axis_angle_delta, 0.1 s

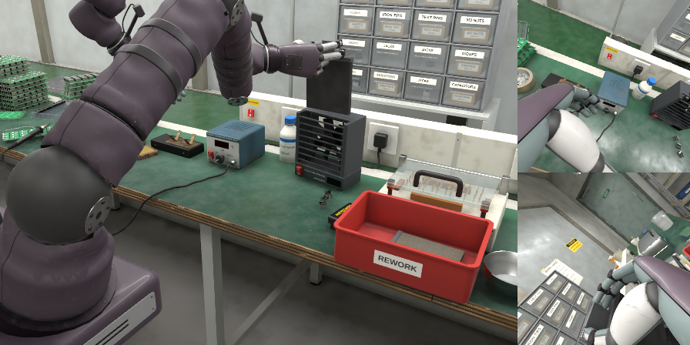R 846 -179 367, 99 -17 0, -17 -99 0, 34, tips 15 10 140, 24 58 141, 6 59 141, -9 37 57, -23 35 52. L 638 142 260, 8 -74 -66, -82 -43 38, 114, tips 15 24 137, 21 -109 141, 4 -109 141, -13 -110 136, -28 -111 118. Camera -241 -662 577, 77 49 -42, 53 -85 0

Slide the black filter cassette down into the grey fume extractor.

right position: -0.1 -0.1 -0.3; rotation: 0.96 0.29 0.00 1.1; gripper: 1.9; thumb: 0.2 3.1 -0.6; index: -0.3 -1.6 -0.6; middle: 0.0 -1.6 -0.8; ring: 0.0 0.0 0.0; little: 0.0 0.0 0.0
left position: 0.0 0.0 0.0
